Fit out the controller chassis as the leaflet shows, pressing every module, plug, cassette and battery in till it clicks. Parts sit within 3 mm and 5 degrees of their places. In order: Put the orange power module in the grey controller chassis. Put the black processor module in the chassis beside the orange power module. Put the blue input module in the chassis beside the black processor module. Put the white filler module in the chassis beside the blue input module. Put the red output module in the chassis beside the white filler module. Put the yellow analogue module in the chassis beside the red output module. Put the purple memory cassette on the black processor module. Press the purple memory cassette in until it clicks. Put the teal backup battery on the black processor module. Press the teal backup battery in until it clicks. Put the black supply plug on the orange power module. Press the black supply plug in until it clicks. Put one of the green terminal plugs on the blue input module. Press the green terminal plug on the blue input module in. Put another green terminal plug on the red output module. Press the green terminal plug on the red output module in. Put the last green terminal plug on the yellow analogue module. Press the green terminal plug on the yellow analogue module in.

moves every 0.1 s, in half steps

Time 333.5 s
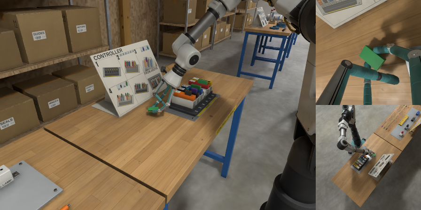C529 R494627474447584494584554509049t500553654i518507698m482508698e587497498

R502518494e488516499
R502512494e490510499
R502510494e492506500
Re492504500
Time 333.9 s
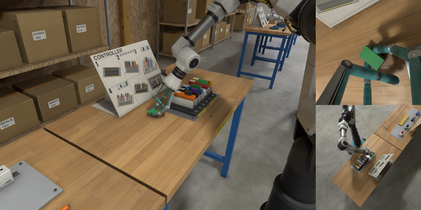C529 R494630474447584494584554509049t500553654i518507698m482508698e586500499

R502504494
hold
R502500494
hold
hold
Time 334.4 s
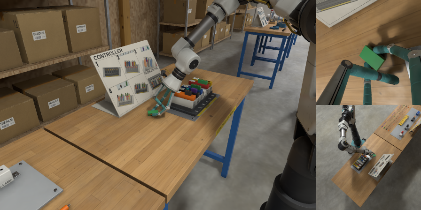C529 R494631474447584494584554509049t500553654i518507698m482508698e586500499

hold
Ri506504500m494504500
Ri505503499m495503499
Ri505503499m495503499
Ri505503500m495503500
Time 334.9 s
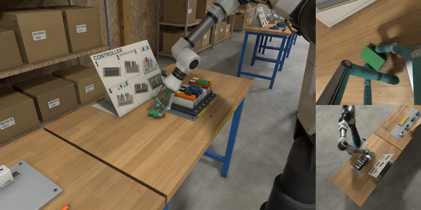C529 R494631474447584494584554509056t500553654i523510697m477511697e586500499

Ri501502501m498502501
Ri500502502m500502502
Ri498501502
hold
hold
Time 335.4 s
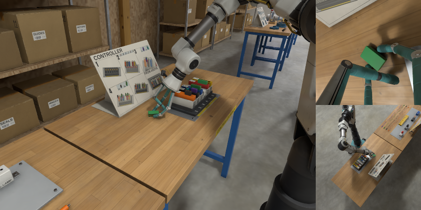C529 R494630474447584494584554509059t500553654i523513700m476513699e586500499

hold
R507480488
R515458481
R526432465
R539418452
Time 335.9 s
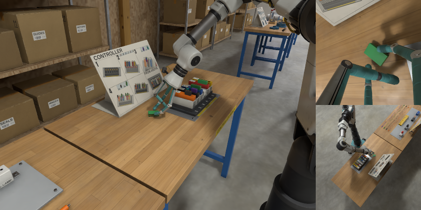C529 R496625472447584494584554509059t500553654i523513700m476513699e591498499

R543414442
R545416440e598514505
R543420442500500498500e600538503
R541430450
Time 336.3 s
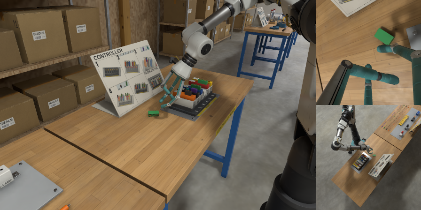C529 R503610463446584495584554509059t500553654i523513700m476513699e608500500

R538438456500502498500
R534446464
R532446468500504498500
R544448492502512496500
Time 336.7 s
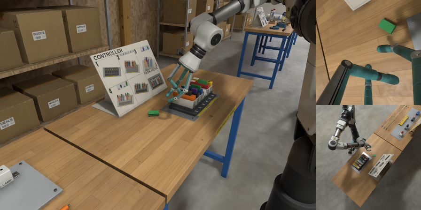C529 R509600457447585495584553508059t500553654i523513700m476513699e616497499

R566450531502528492500
R587456567505542490500e533352446
R598468585503550488500
R602480587501554486500
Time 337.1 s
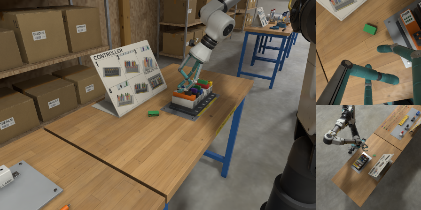C529 R523593467451587507587549491059t500553654i523513700m476513699e621475492

R604494581499558486500
R605506569497560486500
R605520553495562488500e531472474
R602534533491564488500e523494489
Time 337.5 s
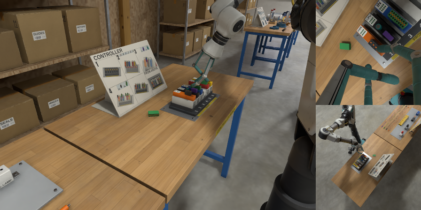C529 R541594481463591520581542460059t500553654i523513700m476513699e628465485

R596548511489566487500e514520507
R579560484487566487500e503554528
R560572457485566485500e489590550
R532580432485562485500
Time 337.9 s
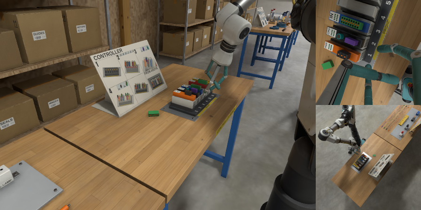C529 R557604480478595524562533429059t500553654i523513700m476513699e630472488

R505582408487558485500
R477572399491550488500
R455554400495540488500
R443538407501532490500
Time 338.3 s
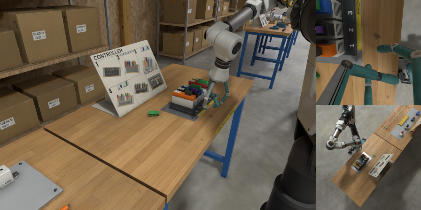C529 R556617465493597522539523411059t500553654i523513700m476513699e623508500

R427522410506526492500e407744487
R408506413514522495500e360706467
R394488424522518497500e328648459
R397474445528514499500e328586459
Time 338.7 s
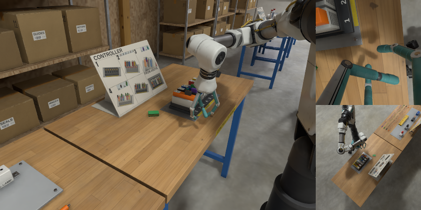C529 R542620451500596527526526407059t500553654i523513700m476513699e602547496

R406466463530512504500e346534464
R415462480530508506500e357482473
R420458494532508508500e367438485
R422454506532506510500e375408486
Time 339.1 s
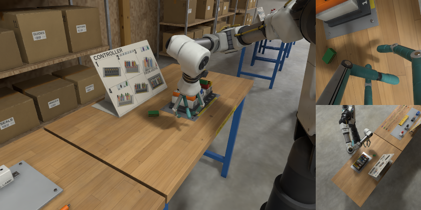C529 R526614448500590544520543412059t500553654i523513700m476513699e574549490

R421448516533508514500e385392484
R412444528539508518500e389386474
R406452543539508518500e403388469
R405492559531506514500e431408474
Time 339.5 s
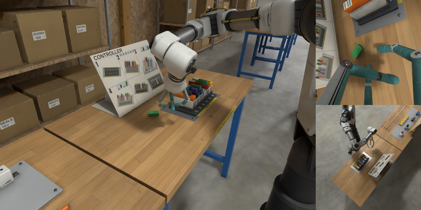C529 R510605453495578563511563423059t500553654i523513700m476513699e553530485

R418534568518504509500e461432484
R438560567e482464491
R457562556e496490498
R474550539500498502500
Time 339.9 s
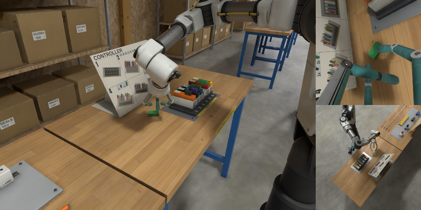C529 R498612465494572569507569428059t500553654i523513700m476513699e547522482

R487534521
R495516510
hold
hold
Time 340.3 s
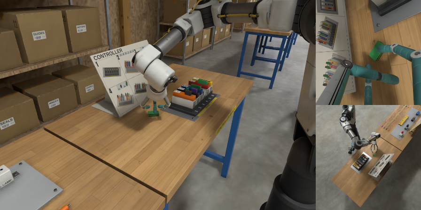C529 R496617469493572569508569428059t500553654i523513700m476513699e548523483

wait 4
R500496498
hold
hold
R502498498
hold
hold
Ri507504500m492505500
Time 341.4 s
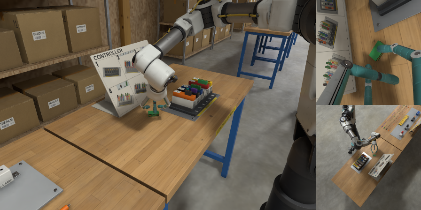C529 R496617469493572569508569428059t500553654i523513700m476513699e548523483

hold
Ri507504500m492505500
Ri507504499m495503500
Ri505503499
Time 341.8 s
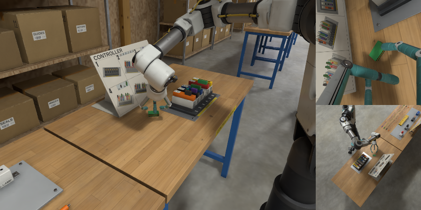C529 R496617469493572569508569428073t500553654i533519699m467519699e548523483

Ri503502500
hold
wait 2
R502510506
R501524514502500500500
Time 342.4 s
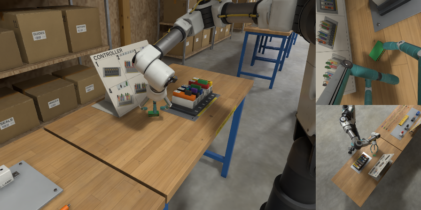C529 R496618469492572569508569428075t500553654i535520699m466520699e548523483

R503540522
R503546524
R501544522
R501536518
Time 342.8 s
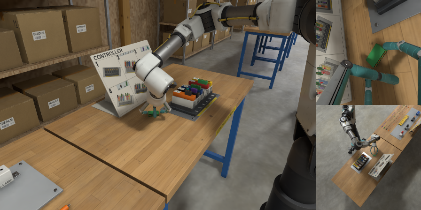C529 R496626474493572569508570429075t500553654i535520699m466520699e549527483

R501526512
R500514508
hold
hold
